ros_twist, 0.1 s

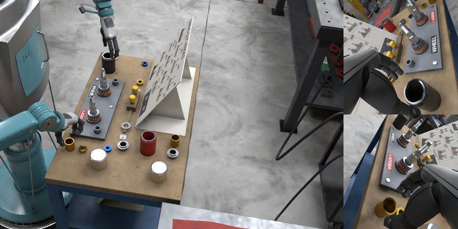R 328 -218 61, 0 0 -100, 41 91 0, 51, tips 15 14 125, 21 79 126, 4 80 125. L 353 246 107, 0 0 -100, -59 81 0, 72, tips 15 -3 125, 21 -90 126, 4 -90 125. Base. Camera 729 -1095 1123, -4 71 -71, 99 14 8

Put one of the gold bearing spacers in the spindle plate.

right_twist: {linear: {x: -0.006, y: -0.001, z: -0.068}, angular: {x: 0.01, y: -0.05, z: 0.00}}
right_gripper: {position: 0.037}
right_thumb: {thumb_x: 0.000, thumb_y: 0.000, thumb_z: 0.000}
right_index: {index_x: 0.000, index_y: 0.000, index_z: 0.000}
right_middle: {middle_x: 0.000, middle_y: 0.000, middle_z: 0.000}
left_twist: {linear: {x: 0.000, y: 0.000, z: 0.000}, angular: {x: 0.00, y: 0.00, z: 0.00}}
left_gripper: {position: 0.072}
left_thumb: {thumb_x: 0.000, thumb_y: 0.000, thumb_z: 0.000}
left_index: {index_x: 0.000, index_y: 0.000, index_z: 0.000}
left_middle: {middle_x: 0.000, middle_y: 0.000, middle_z: 0.000}
cmd_vel: {linear: {x: 0.000, y: 0.000}, angular: {z: 0.00}}
